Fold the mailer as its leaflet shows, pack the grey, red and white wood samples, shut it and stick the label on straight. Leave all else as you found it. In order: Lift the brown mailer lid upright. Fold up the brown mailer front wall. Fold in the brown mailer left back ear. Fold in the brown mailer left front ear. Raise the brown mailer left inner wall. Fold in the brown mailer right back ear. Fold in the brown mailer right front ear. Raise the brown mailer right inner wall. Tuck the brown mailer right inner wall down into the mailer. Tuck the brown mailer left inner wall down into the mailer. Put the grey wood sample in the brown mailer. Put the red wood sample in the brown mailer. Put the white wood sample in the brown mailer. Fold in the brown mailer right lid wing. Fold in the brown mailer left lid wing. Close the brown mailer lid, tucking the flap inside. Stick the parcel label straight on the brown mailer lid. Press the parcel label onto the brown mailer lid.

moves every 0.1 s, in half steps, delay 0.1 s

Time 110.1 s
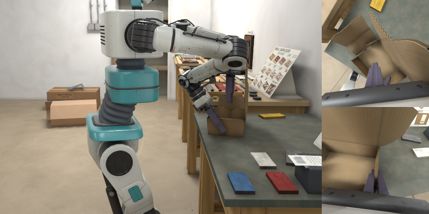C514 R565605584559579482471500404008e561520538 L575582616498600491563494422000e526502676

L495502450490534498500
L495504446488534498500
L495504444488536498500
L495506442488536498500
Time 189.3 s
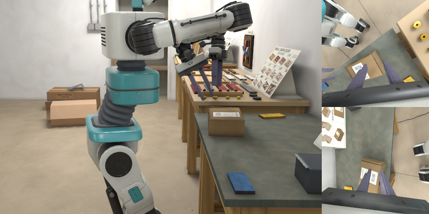C514 R547570589546588494413547513030e561490536 L565567643497598479547519586060e507504702

hold
hold
hold
hold
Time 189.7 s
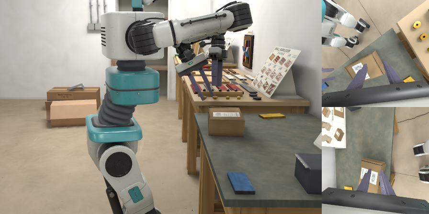C514 R547570589546588494413547513030e561490536 L565567643497598479547519586060e507504702

done
